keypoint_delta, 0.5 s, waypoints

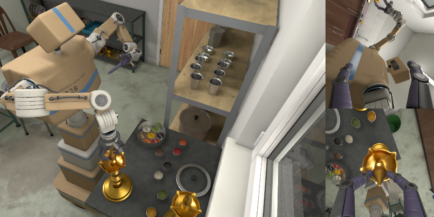R -162 801 500, 0 100 0, -77 0 -64, 27, tips 0 -22 145, 0 21 146. L -228 712 1066, -42 -21 -88, 53 -84 -5, 126, tips 0 75 146, 0 -74 147. Base. Camera 1119, 5 70 71, 100 -7 0

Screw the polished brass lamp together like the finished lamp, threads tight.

R499500499493500457508500546t500522491i500467485 L500500500 B500500500
